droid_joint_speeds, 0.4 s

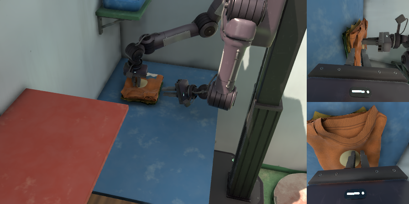R joints 23 -1 -32 60 -23 -84 -41, 501 -63 56, 1 -17 -99, 100 5 0, 13. L joints 5 12 -96 68 74 -15 123, 345 -19 73, 93 -18 -31, 30 -10 95, 17. Torso joints 878. Base. Camera 136 1156 987, 17 -75 -64, -97 -24 2

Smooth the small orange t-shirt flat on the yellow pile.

[-0.07, 0.01, 0.13, 0.25, -0.09, -0.20, -0.02, 0.88, 0.00, 0.00, 0.00, 0.00, 0.00, 0.00, 0.00, 0.85, 0.000, 0.000, 0.000, 0.000]
